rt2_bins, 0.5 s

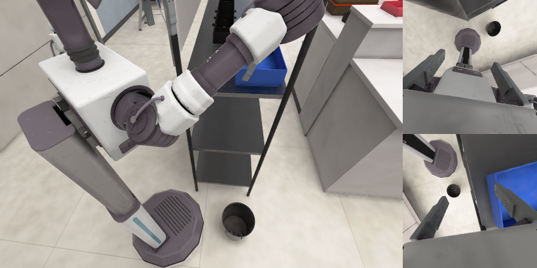R 544 -148 1309, -8 28 -96, 79 60 11, 104. L 306 32 1494, 0 0 -100, 0 -100 0, 104. Camera -52 -508 1718, 43 47 -77, 70 -71 -4

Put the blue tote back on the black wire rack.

0 124 125 126 128 128 128 0 129 129 128 128 128 128 0
